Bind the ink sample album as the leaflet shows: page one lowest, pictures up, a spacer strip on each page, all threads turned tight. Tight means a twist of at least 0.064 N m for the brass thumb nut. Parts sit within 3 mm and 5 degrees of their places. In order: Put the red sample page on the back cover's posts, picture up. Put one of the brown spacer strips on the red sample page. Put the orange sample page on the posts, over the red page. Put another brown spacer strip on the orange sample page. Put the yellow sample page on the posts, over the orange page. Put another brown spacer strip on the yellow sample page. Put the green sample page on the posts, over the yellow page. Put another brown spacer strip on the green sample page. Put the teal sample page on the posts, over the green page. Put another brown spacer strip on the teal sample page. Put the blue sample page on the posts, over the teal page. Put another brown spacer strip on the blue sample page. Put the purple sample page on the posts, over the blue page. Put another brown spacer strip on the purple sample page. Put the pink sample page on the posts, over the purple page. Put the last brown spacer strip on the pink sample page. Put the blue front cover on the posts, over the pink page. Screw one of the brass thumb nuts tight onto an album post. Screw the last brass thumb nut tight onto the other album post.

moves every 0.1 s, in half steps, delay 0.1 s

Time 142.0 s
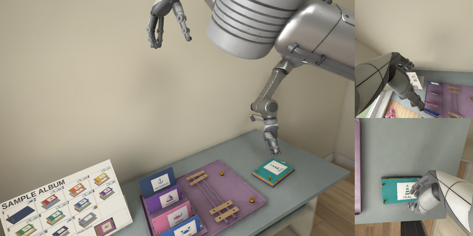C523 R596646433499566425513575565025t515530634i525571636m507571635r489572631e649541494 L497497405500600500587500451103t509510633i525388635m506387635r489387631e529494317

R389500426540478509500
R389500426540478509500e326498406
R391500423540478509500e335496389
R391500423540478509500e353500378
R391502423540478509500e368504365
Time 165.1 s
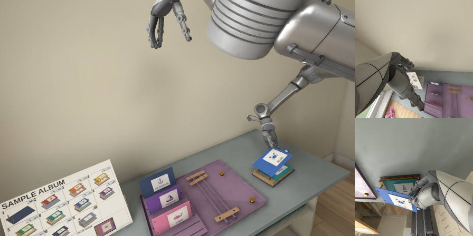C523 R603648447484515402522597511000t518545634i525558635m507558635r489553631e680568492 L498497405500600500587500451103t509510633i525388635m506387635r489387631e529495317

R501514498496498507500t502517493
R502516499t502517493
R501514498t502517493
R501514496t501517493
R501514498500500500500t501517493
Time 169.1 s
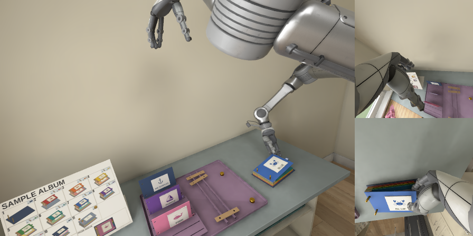C523 R604657444495540408532588536024t515530634i525571635m507572635r489572631e672567493 L498497405500600500587500451103t509510633i525388635m506387635r489387631e529495317

R537498491514496504500e516472504
R536486494508498512500e538472502
R530470496504498520500
R514452490505496517500
R490440480508494512500
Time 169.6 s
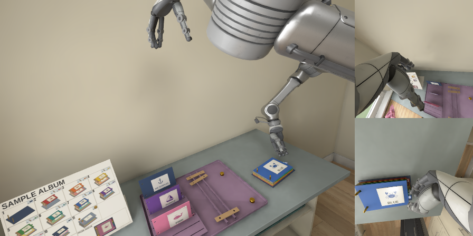C523 R613654443493548412523586545024t515530634i525571635m507572635r489572631e679559494 L498497405500600500587500451103t509510633i525388635m506387635r489387631e529495317

R456450461517490508500
R427468442527486507500
R408486426533482505500
R400496420535482507500
R397500417538480508500e327530477
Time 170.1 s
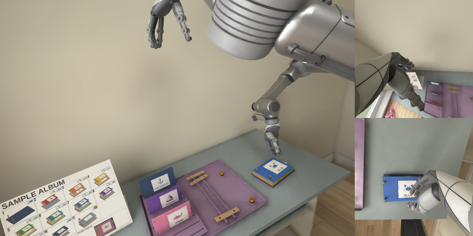C523 R597646430499565424510576564024t515530634i525571635m507572635r489572631e665557495 L498497405500600500587500451103t509510633i525388635m506387635r489387631e529495317

R397500415540480507500e313520458
R398500413540480507500e313520437
R398500413540480509500e321514418
R399502415540480509500e330510399
R399502415540480507500
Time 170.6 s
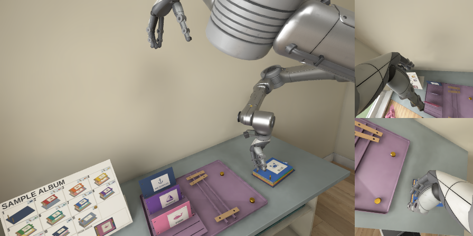C523 R570647410504587451491549586024t515530634i525571635m507572635r489572631e620562482 L498497405500600500587500451103t509510633i525388635m506387635r489387631e529494317

R401504414540480507500
R400504412540480509500
R403506413540482509500
R406508417538482508500
R423518433531484508500
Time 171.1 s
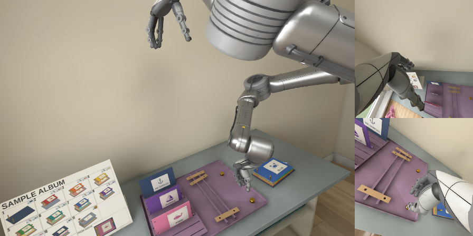C523 R543649388503599485472516595024t515530634i525571635m507572635r489572631e584562447 L497497405500600500587500451103t509510633i525388635m506387635r489387631e529494317

R442530450524488506500
R467536472514492504500
R488532489505496503500
R500520500
R505508503501500502500
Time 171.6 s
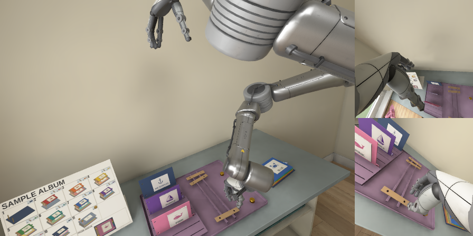C523 R532656379500600500464500593024t515530634i525571635m507572635r489572631e575565423 L497497405500600500587500451103t509510633i525388635m506387635r489387631e529494317

hold
hold
R502498499
hold
R502498501
R503498503
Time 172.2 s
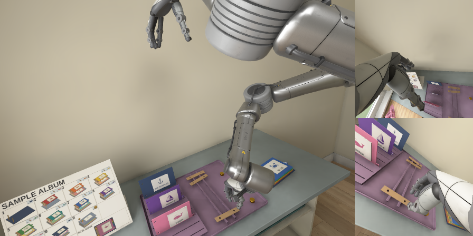C523 R532657379500600500464500593024t515530634i525571635m507572635r489572631e575566423 L497497404500600500587500451103t509510633i525388635m506387635r489387631e529494317

hold
R505498503
hold
hold
R502508501
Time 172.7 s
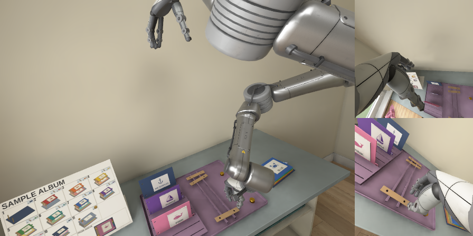C523 R532657380500600500464500593024t515530634i525571635m507572635r489572631e575566423 L497497405500600500587500451103t509510633i525388635m506387635r489387631e529494317

R501520502
R501532502
R501540504500502500500
R502538501
R504528501
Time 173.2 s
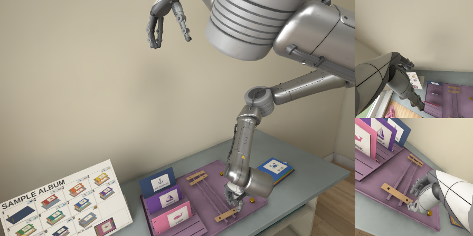C523 R532664380500600500465500594024t515530634i525571635m507572635r489572631e576570422 L497497405500600500587500451103t509510633i525388635m506387635r489387631e529494317

R504518501
R502510501
R502504501
hold
R502500499
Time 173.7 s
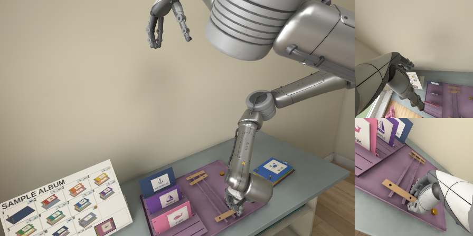C523 R532669380500600500465500594024t515530634i525571635m507572635r489572631e577573420 L498497405500600500587500451103t509510633i525388635m506387635r489387631e529494317

hold
Ri500501500
hold
Rt500499501
Rm500499500
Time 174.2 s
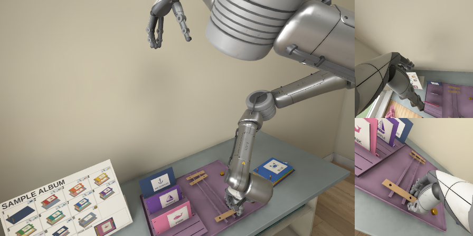C523 R532669380500600500465500594024t515530634i525571635m507572635r489572631e577573420 L498497405500600500587500451103t509510633i525388635m506387635r489387631e529494317

hold
Rt500501500i500499500m500499500
Rt501505500i500496500m500496500r500496500
R502500501m500495500
Rt501506500i500496500m500495500r500496500
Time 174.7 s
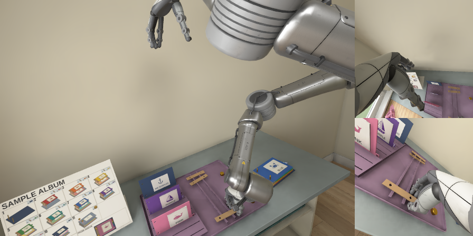C523 R532668380500600500465500594022t515531635i525570635m507570635r489571631e577573420 L498497405500600500587500451103t509510633i525388635m506387635r489387631e529494317

Rt501507499i500496500m500495500r500496500
Rt501503499i500495500m500499500r500496500
Rt501507498i500499499m500498499r500495500
Rt502515496i499496498m500496498r500496500
R502500501t503523493i499493497m500494497
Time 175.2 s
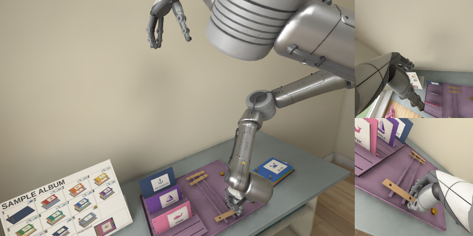C523 R532668380500600500465500594017t515532635i525565636m507566636r489564631e577573420 L497497405500600500587500451103t509510633i525388635m506387635r489387631e529494317

Rt503524492i499490497
Rt502522493m499493497
R502498501t502521493m499492497
R502494501t502521493
R502484501t502520493i498489496e502500508
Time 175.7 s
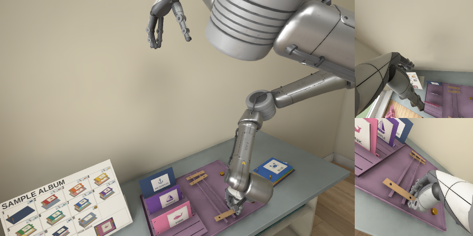C523 R532668380500600500465500594015t516535634i525566635m507566636r489561631e577573420 L497497405500600500587500451103t509510633i525388635m506387635r489387631e529494317

R502468501t502520493
R507448504500504500500t502520493
R515434508500510500500t502520493
R534440515500524500500t502520493
R551454527500538500500t501520493
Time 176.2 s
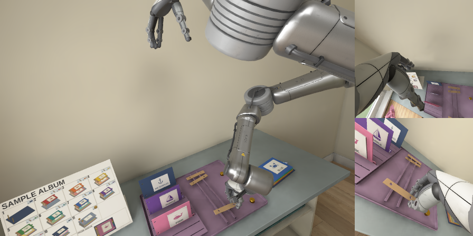C523 R533659381500600500468500595015t516535634i524566635m507566636r489561631e576568424 L497497405500600500587500451103t509510633i525388635m506387635r489387631e529494317

R567472537499550498500t501520493e512500536
R577484543499556498500t501520493e509488533
R579490544499560498500t501520493e507476531
R579490544501562498500t501520493e507472533
R581490543501562498500t501520493e508466535
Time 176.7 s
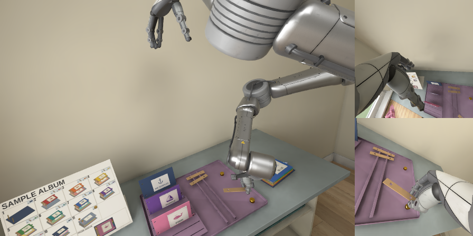C523 R549651391499600499512501599015t516535634i524566635m507566636r489561631e578563433 L497497405500600500587500451103t509510633i525388635m506387635r489387631e529494317

R582488545501562498500t501520493e521482550
R582488545499562496500t501520493m500491496e536506567
R580490546499562496500t501520493e543514571
R579494544499560498500t501520493e550518573
R576496541499556498500t501520493
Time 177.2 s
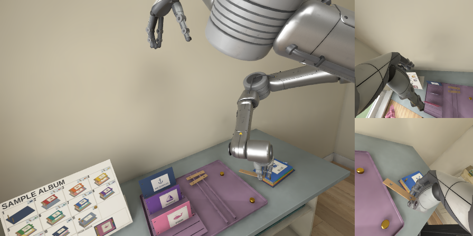C523 R570648403499600500563501578014t516535634i524566635m507566636r489561631e585560448 L497497405500600500587500451103t509510633i525388635m506387635r489387631e529494317

R561504532499546498500t501520493
R544514523501534498500t501520493
R524520512501518498500t500520493
R509518504499506498500t500520493
R504510499499502498500t500520493
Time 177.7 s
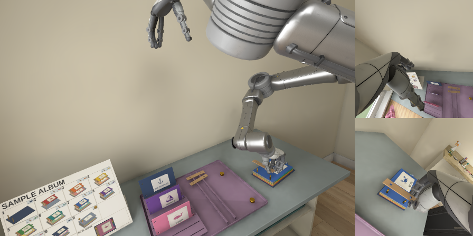C523 R583651411500600500586500551014t516535634i524566635m507566636r489561631e595565461 L498497405500600500587500451103t509510633i525388635m506387635r489387631e529494317

Rt500520493
Rt500520493
Rt500520493
Rt500520493
R502504499500498500500t500520493
R501512498501498498500t500520493
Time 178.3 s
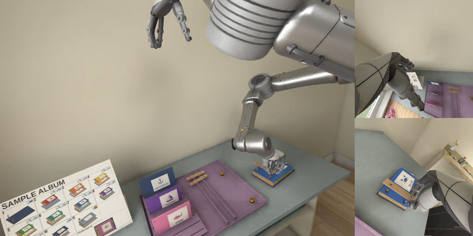C523 R584652411501600500587499550014t516535634i524566635m507566636r489561631e595566461 L498497405500600500587500451103t509510633i525388635m506387635r489387631e529494317

R501520498503498495500t500520493
R501526498503496495500t500520493
R502524499t500519493
R502518499t500519493
R502514499t500520494
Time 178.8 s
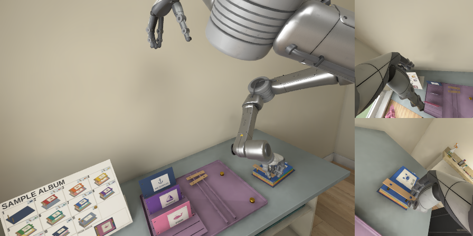C523 R584658411504600502585496552015t516535634i524566635m507566635r489561631e594570458 L497497405500600500587500451103t509510633i525388635m506387635r489387631e529494317

R502514499t500520494
R502510499t500520494
R502506499t500520494
Rt500520493
Rt500520493
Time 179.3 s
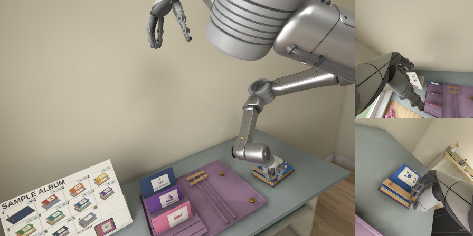C523 R584661411504600502585496552015t516535635i524566635m507566635r489561631e594572457 L498497405500600500587500451103t509510633i525388635m506387635r489387631e529494317

Rt500520493
Rt499520493
Rt499520493
R502500499t499520493
R502502499t499520493
R502504499t499520493
Rt499520493
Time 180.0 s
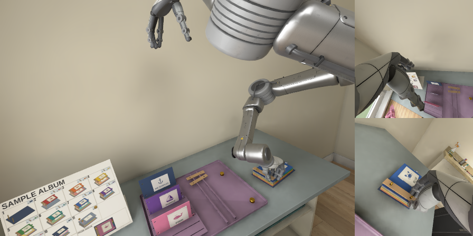C523 R584662411504600502585496552015t516535635i524566635m507566635r489561631e594572457 L498497405500600500587500451103t509510633i525388635m506387635r489387631e529494317

Rt499520493
Rt499520493
Rt499520493
Rt499520493
Rt499516495i500492497m499493497
Rt500506498i500497499m500497499
Rt500499500i499500500m501500500
Ri499501500m500501500r500501500
Rm500501500r500502500
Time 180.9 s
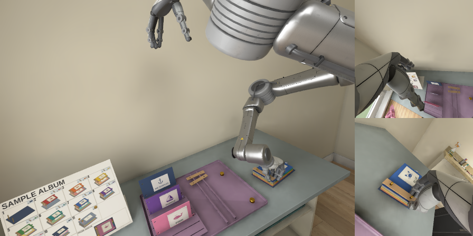C523 R584662411504600502585496552017t516533635i524567635m508567636r489561631e594572457 L498497405500600500587500451103t509510633i525388635m506387635r489387631e529494317

Rt500500499i500501500m500501500r500502500
Rt500498500i500503500m500503500r500503500
Rt499494500i500505500m500505500r500507500
Rt499496500m499504500r500509500
hold
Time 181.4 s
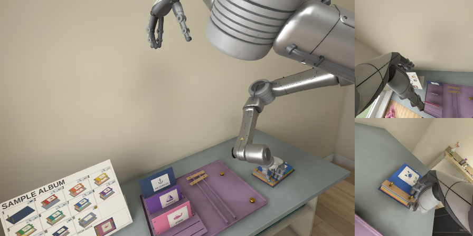C523 R584662411504600502585496552026t515529635i524572635m507572636r489568631e594572457 L498497405500600500587500451103t509510633i525388635m506387635r489387631e529494317

Ri501500501
Rt500501500
Ri500499500
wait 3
R502496499
R502484499
R501472498
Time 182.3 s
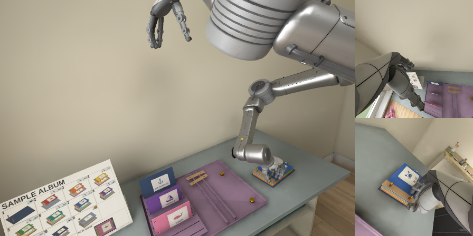C523 R584662411504600502585496552027t515529634i524572636m506573636r489573631e594572457 L498497405500600500587500451103t509510633i525388635m506387635r489387631e529494317

R491458498501496502500
R476446496502490506500
R448446494503480510500
R421454491506470515500
R400462491508464521500
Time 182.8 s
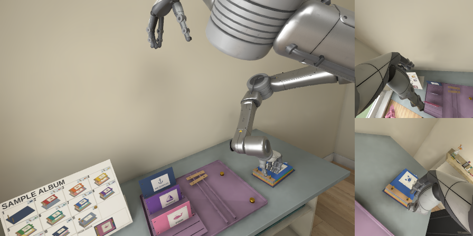C523 R578651410499600502581499559027t515529634i524572636m506573636r489573631e591564457 L498497405500600500587500451103t509510633i525388635m506387635r489387631e529494317

R389468490507460523500
R387472491507456523500
R385472491507456525500
R385474491506456527500
R386474493506456527500
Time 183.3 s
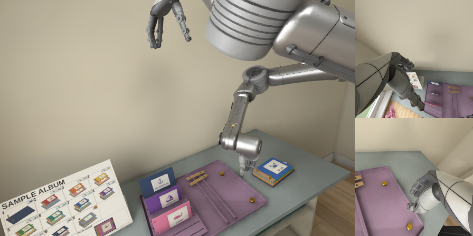C523 R547643407479598504554508584027t515529634i524572636m506573636r489573631e582551445 L497497405500600500587500451103t509510633i525388635m506387635r489387631e529494317

R384472494507454525500
R384472494507456525500
R386474493508456527500
R384474496506456527500
R384474496505454526500
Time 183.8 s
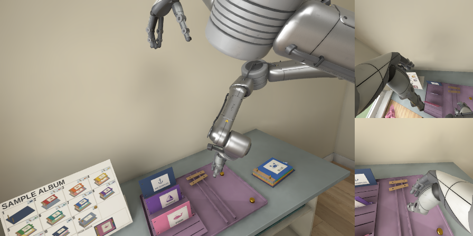C523 R515636405458591496514510598027t515529634i524572636m506573636r489573631e578544437 L497497405500600500587500451103t509510633i525388635m506387635r489387631e529494317

R384472496505454526500
R387474497506456527500
R391480498505458526500
R412496498504466522500
R435514500503474518500
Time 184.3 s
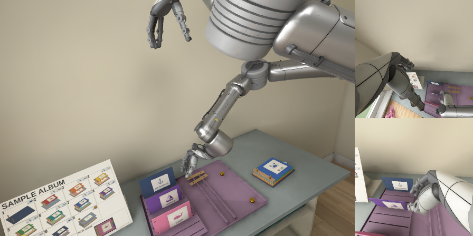C523 R484629402445581481473504596027t515529634i524572636m506573636r489573631e576543433 L497497405500600500587500451103t509510633i525388635m506387635r489387631e529494317

R465524502503486512500
R488526501502494506500
R501516502
hold
hold
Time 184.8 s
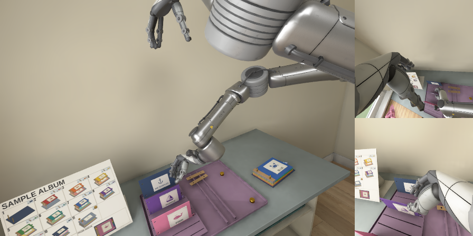C523 R474634402441577475461500592027t515529634i524572636m506573636r489573631e575550430 L497497405500600500587500451103t509510633i525388635m506387635r489387631e529494317

hold
R504500499t500502500i500498500m500498500r500499500
R504504499501500502500t501505500i500495500m500494500r500496500
R506516498505500503500t501505500i500495500
R508528498509500504500t500503499i500498499m500499499r500495500
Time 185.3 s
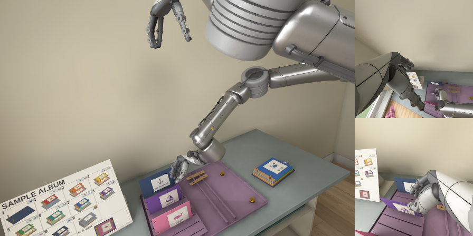C523 R474635401440576475461499592020t516533634i524569636m506569636r489570631e575550430 L497497405500600500587500451103t509510633i525388635m506387635r489387631e529494317

R507534496510500505500t501509498i500495499m500497499
R506532498t500501500i501500500m500499500r500499500
R506530498503502503500t500505498i500497499m500497499r500499500
R504528501t501511496i499493498m500495498
R504520499t499497501i500500501m500500501
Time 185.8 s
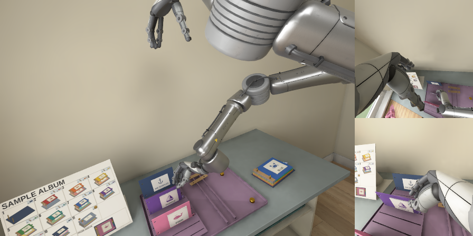C523 R475644401438576480461492592008t517540633i525564634m506565635r489566631e574557426 L497497405500600500587500451103t509510633i525388635m506387635r489387631e529494317

R502512501500500500500m500502501
Ri501504501
hold
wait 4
R504496499
hold
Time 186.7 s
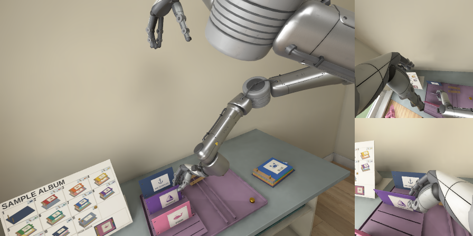C523 R474647401438576480461492592014t516535634i525566635m506566635r489566631e574560424 L497497405500600500587500451103t509510633i525388635m506387635r489387631e529494317

R504498501
R504498501
Rt500502500i500499500m500499500r500499500
Rt501505500i500496500m500495500r500496500
hold
Rt501504500i500495500m500495500r500496500
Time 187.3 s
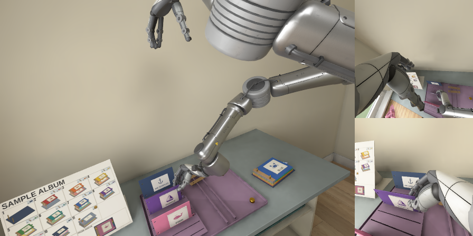C523 R475647401438576480461492592008t517538634i525563635m506563635r489563631e574560424 L497497405500600500587500451103t509510633i525388635m506387635r489387631e529494317

Rt501504500i500495500m500495500r500496500
Rt501504500i500495500m500495500r500496500
Rt501504500i500495500m500499500r500496500
Rt500503499i499498499m500499499r500495500
Rt501510496i498495497m500497498r500495500
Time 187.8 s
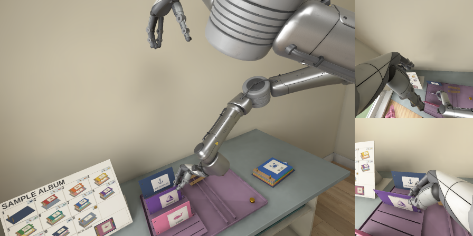C523 R475647401438576480461492592000t517542635i526558636m507559636r489557631e574559424 L497497405500600500587500451103t509510633i525388635m506387635r489387631e529494317

Rt502517493i497491496m500494497
Rt502518493i498489496m499493497
Rt501517493m499493497
R504496501t501517493
R504490501t501517493
R504478501t501517493
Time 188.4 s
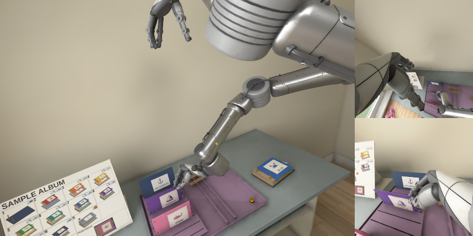C523 R475647401438576480461492592000t518544634i525557635m506558635r489553631e574560424 L497497405500600500587500451103t509510633i525388635m506387635r489387631e529494317

R504452501t501517493
R504426499t501517493
R502402499t501517493
R505386503t501517493
R516386506495500497500t501517493
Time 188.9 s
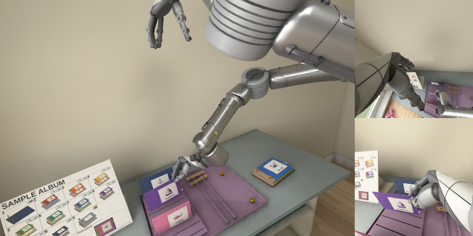C523 R475633401438576480461492592000t518544634i525557635m506558635r489553631e574548428 L497497405500600500587500451103t509510633i525388635m506387635r489387631e529494317

R532398512490500493500t501517493
R561422524480500487500t501517493
R590444537472500481500t501517493
R608460544465500479500t500517493e572454606
R618470548462502476500t500517493
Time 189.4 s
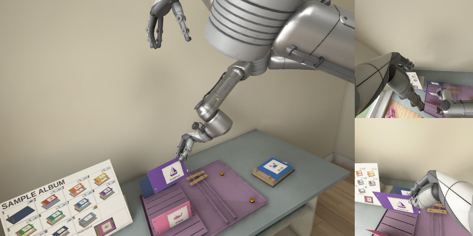C523 R487610405444578471462507592000t518544634i525557635m506558635r489553631e583529445 L497497404500600500587500451103t509510633i525388635m506387635r489387631e529494317

R621474546459502474500t500517493
R621480545459500474500t500517493
R619496545462500476500t500517493
R617512546462500476500t500517493
R616532544462500476500t500517493
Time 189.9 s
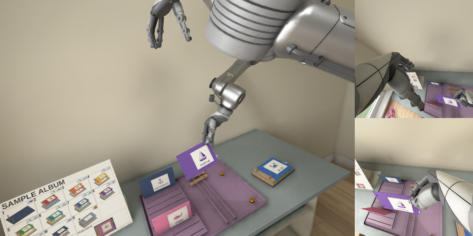C523 R518604417459574446470545584000t518544634i525557635m506558635r489553631e608523473 L498497405500600500587500451103t509510633i525388635m506387635r489387631e529494317

R614548542462500476500t500517493
R613554540462500477500t500517493e603556556
R613556540462500477500t500517493e605558547
R613556540462500477500t500517493e609562540
R613556540462500477500t500516493e606566530
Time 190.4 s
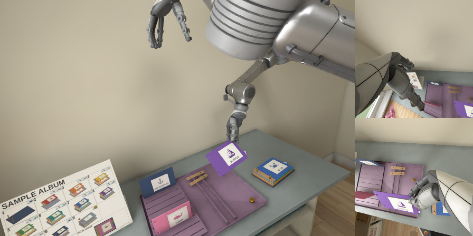C523 R548615428473560424484575565000t518544634i525557635m506558635r489553631e636534490 L498497405500600500587500451103t509510633i525388635m506387635r489387631e529494317

R613556540462502477500t499516493i497489495e602562521
R613556540462502477500t499517493e595552512
R609556538465500479500t499517493
R602552535467500480500t499517494
R592546530470502482500t499517494
